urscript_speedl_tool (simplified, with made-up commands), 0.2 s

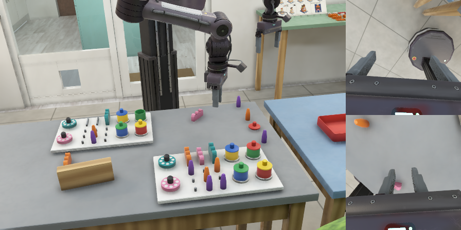R 131 577 1162, -1 100 1, -37 0 -93, 32. L 404 514 1562, 0 100 -1, -82 0 -57, 110. Base. Camera 686, -3 47 88, 100 5 0

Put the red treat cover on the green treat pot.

right: speedl(in_tool([0.228, -0.052, 0.010, 0.01, 0.02, -0.59]), a=5)
right: rq_move(180)
left: speedl(in_tool([0.000, -0.002, 0.001, 0.00, 0.00, 0.00]), a=5)
left: rq_move(0)
set_base([0.000, 0.000, 0.00])
